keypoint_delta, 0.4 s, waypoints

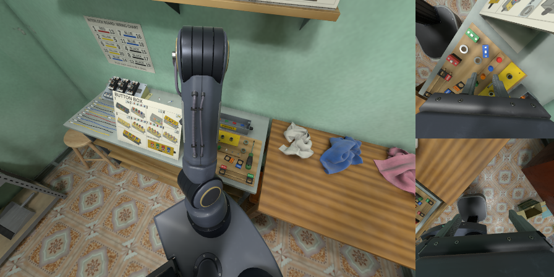R 470 383 -76, 0 100 0, 50 0 -86, 110. L -28 636 458, 0 100 0, -27 0 96, 36. Base. Head 60 55. Camera 1558, 0 82 57, 100 0 0

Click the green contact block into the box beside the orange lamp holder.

R500500500 L444506451468501475530501520 B500500500
